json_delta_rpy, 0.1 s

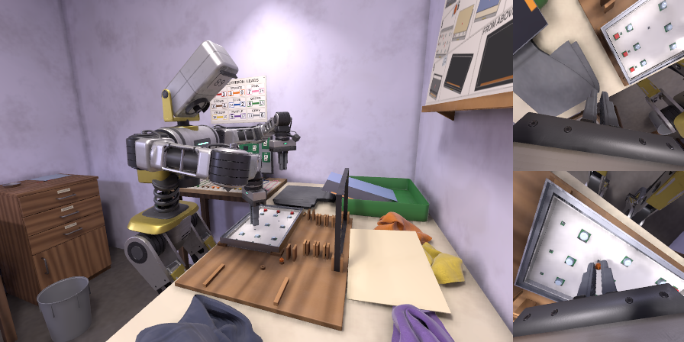R 298 -15 54, 0 0 -100, -63 78 0, 10. L 350 270 194, 0 1 -100, -78 -63 0, 7. Base. Camera 550 -805 401, -28 94 -20, 96 28 -4

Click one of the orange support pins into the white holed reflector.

{"right": {"position": {"x": 0.4, "y": -0.4, "z": -5.9}, "grip": 0.00}, "left": {"grip": 0.08}}
